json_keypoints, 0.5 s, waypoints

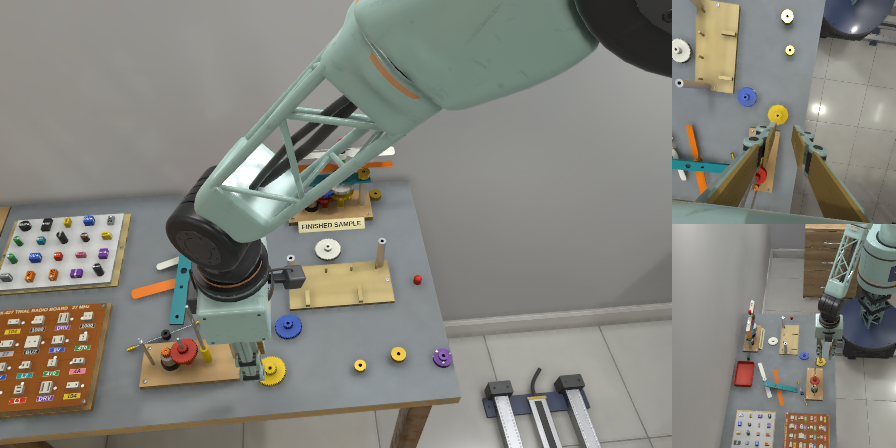R 485 -703 97, 1 0 -100, 50 86 0, 33. Base. Camera 600 -331 879, -37 -51 -78, -81 58 1
{"arm": {"points": [484.6, -702.7, 217.3, 472.1, -725.9, 97.3, 498.6, -680.5, 97.3]}, "base": [0.0, 0.0, 0.000]}

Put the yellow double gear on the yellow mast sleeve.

{"arm": {"points": [459.6, -708.6, 177.3, 446.3, -731.7, 57.4, 472.9, -686.4, 57.3]}, "base": [-0.1, 0.0, 0.000]}
